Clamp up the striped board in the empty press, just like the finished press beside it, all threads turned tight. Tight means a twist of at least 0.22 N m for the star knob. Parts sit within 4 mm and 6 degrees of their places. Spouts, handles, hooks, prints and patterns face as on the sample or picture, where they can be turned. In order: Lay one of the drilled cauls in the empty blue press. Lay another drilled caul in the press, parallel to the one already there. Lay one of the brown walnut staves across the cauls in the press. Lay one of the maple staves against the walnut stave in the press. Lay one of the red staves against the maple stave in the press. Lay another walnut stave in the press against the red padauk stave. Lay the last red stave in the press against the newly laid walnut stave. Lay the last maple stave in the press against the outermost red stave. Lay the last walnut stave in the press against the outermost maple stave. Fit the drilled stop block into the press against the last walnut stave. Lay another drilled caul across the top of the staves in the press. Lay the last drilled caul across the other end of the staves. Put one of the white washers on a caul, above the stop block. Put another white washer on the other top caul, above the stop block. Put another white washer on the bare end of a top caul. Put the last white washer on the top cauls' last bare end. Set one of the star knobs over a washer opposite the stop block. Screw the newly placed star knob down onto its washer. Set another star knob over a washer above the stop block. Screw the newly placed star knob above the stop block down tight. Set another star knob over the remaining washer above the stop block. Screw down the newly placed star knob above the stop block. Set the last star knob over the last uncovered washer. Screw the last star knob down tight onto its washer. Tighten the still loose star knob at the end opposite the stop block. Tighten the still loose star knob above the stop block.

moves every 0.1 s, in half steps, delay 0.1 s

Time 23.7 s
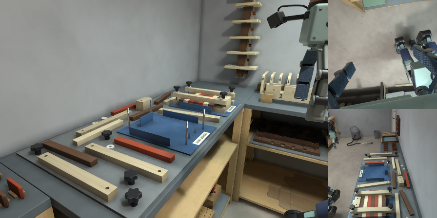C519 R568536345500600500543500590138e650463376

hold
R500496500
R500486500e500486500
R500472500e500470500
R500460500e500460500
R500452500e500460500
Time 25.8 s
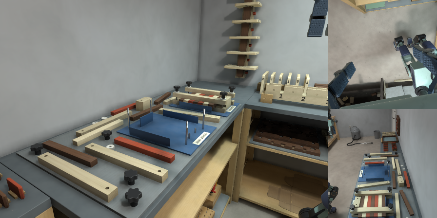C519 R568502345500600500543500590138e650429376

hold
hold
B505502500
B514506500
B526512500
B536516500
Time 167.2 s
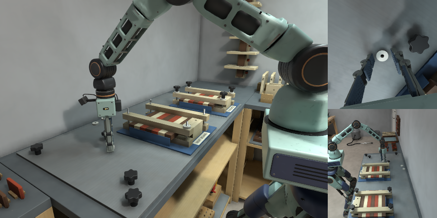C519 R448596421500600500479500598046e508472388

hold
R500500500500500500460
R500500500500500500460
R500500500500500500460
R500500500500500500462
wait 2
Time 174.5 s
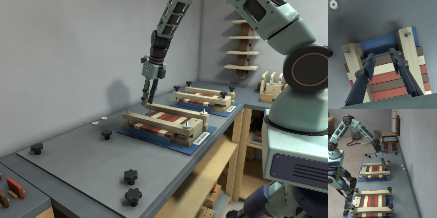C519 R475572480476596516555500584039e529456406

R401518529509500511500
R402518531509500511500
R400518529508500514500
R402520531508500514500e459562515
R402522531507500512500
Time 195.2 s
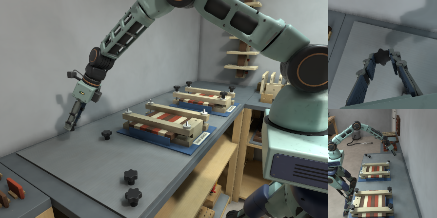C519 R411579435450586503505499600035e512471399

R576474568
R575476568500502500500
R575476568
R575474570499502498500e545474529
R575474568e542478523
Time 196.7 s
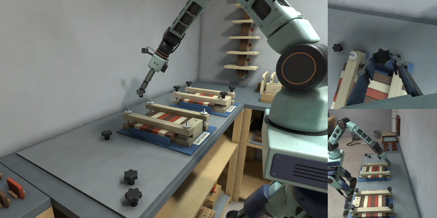C519 R475561491450586504509500600035e550454425

R538514534
R517524515
R503524503
hold
hold
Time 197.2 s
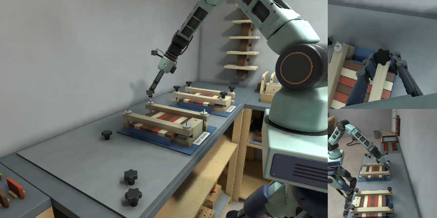C519 R483565499451587504509501600035e553458430

hold
R499508498501502502500
R499514498502502504500
R500514500
R500512500
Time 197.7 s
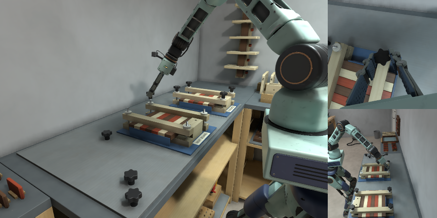C519 R483567499449586506511500599035e554458431

R500508500
R500504500
R500500500
hold
hold
R500508500501500502500
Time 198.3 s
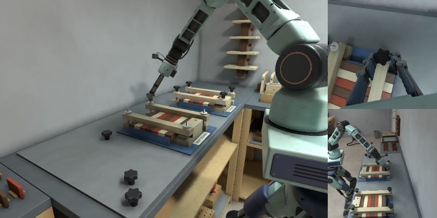C519 R483568499449586505510500599035e554458432

R500516500502500504500
R500514500
hold
hold
R500502500502500499515
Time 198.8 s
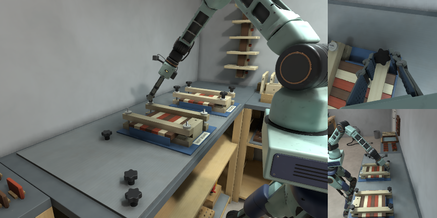C519 R483570499448585506511500599035e555459433

hold
hold
hold
hold
hold
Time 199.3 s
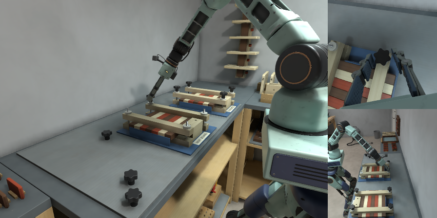C519 R483571499448585506511499599050e555459432

R500500500499500498500
R498500501498500490500
R496500502498500479500
R496500500496500471500
R497500499496500465500
R498498501496500460500
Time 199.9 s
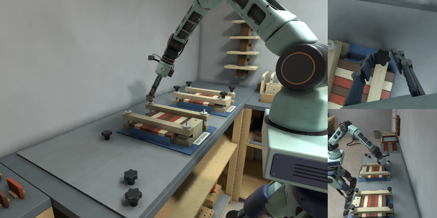C519 R483571499463593504510500599050e543462429

R496498500497500462500
R496498500495500463500
R498500501498500468500
R498500501499500477500
R500500500498480486500
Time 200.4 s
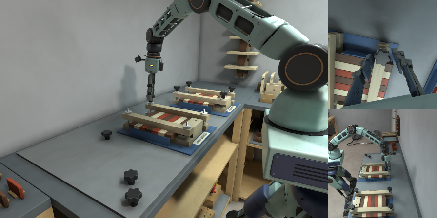C519 R482570499496600501510500599050e529474427

R500500500500442494500e495514504
R501500502500416500500
R497500499501408502500
R500500500500410500500
R500500500500408500500
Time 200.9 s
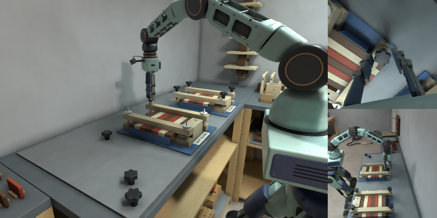C519 R482570499500600500449500586050e530475430

R500500500500408500500
R501500502500408500500
R500500500500408500500
R500500500501410502500
R500498500501410502500
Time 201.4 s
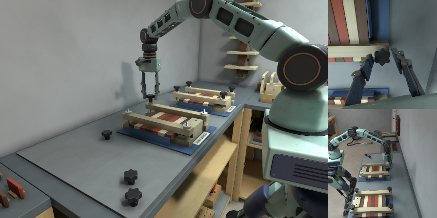C519 R482570499500600500401500516050e535475433

R500498500500408500500
R500500500500430500500
R500502500500466500500
hold
hold
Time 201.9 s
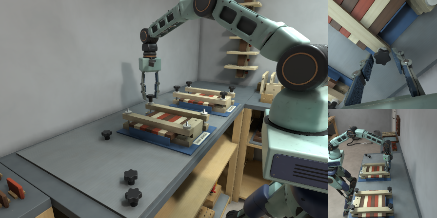C519 R482570499500600500409500459050e537475435

R500500500500504500460
R500500500500510500460
R500500500500524500460
R500500500500544500461
R500500500500572500500e484498487
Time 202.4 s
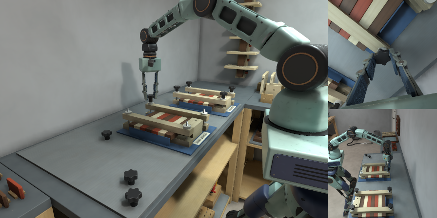C519 R482570499500600500404500471035e536475434

R500500500500592500500
R500500500500600500500
R500500500500602500500
R500500500500604500500
R500500500500604500500
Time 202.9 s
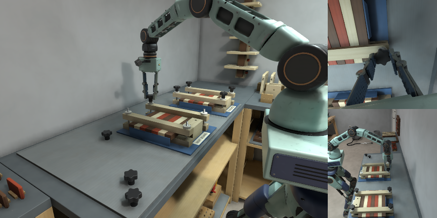C519 R482570499500600500412500548035e533475431

R498500501500602500500
R498500501500604500500
R498500501500602500500
R498500501500604500500
R498500501500602500500e479508485
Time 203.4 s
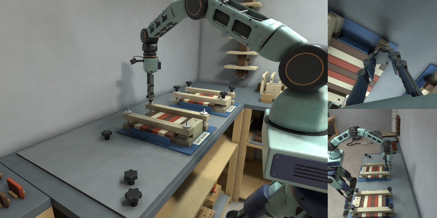C519 R482570499500600500491500600035e528476428

R498500501500602500500
R498500501500604500500
R498500501500604500500
R498500501500602500500
R498500501500602500500
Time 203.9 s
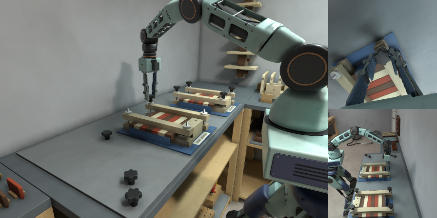C519 R482570499501600500578499563035e524478425

R498500501500604500500
R500500500500604500500
R500500500500604500500
R500500500500602500500
R500500500500602500500e483516490
